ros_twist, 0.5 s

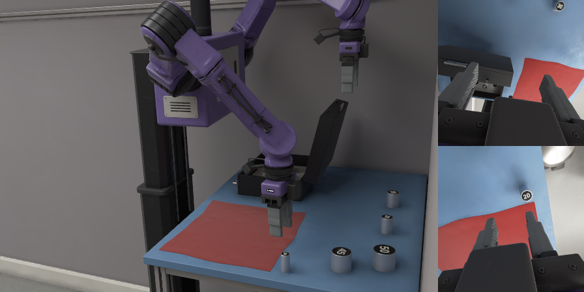R 391 -379 96, 2 1 -100, -15 -99 -1, 44. L 492 2 364, 0 0 -100, 0 -100 0, 94. Base. Camera 667 -1396 608, -37 89 -28, 93 37 -5

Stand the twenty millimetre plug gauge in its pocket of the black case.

right_twist: {linear: {x: 0.012, y: -0.026, z: -0.031}, angular: {x: 0.00, y: 0.01, z: -0.08}}
right_gripper: {position: 0.047}
left_twist: {linear: {x: 0.000, y: -0.001, z: 0.000}, angular: {x: 0.00, y: 0.00, z: 0.00}}
left_gripper: {position: 0.094}
cmd_vel: {linear: {x: 0.000, y: 0.000}, angular: {z: 0.000}}
